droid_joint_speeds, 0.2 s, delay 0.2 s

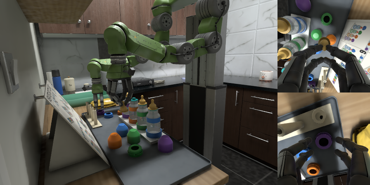R joints 3 3 60 25 146 107 -111, 560 -225 54, -1 0 -100, -29 -96 0, 57, tips 18 -37 147, 18 36 146, -18 36 146, -18 -36 147. L joints -3 7 56 48 55 -142 -112, 574 177 180, 2 0 -100, 98 17 2, 4, tips 18 11 146, 18 -9 146, -18 -6 146, -18 5 146. Torso joints 839. Base. Camera 804 759 354, -46 -86 -22, -87 48 -5

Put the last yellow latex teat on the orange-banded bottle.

[0.00, 0.00, 0.00, 0.00, 0.00, 0.00, 0.00, 0.55, 0.000, 0.000, 0.000, 0.000, 0.000, 0.000, 0.000, 0.000, 0.000, 0.000, 0.000, 0.000, -0.58, -0.73, 0.63, 0.11, 0.02, -0.01, 0.94, 1.00, 0.000, 0.000, 0.000, 0.000, 0.000, 0.000, 0.000, 0.000, 0.000, 0.000, 0.000, 0.000, 0.000, 0.000, 0.000, 0.00]
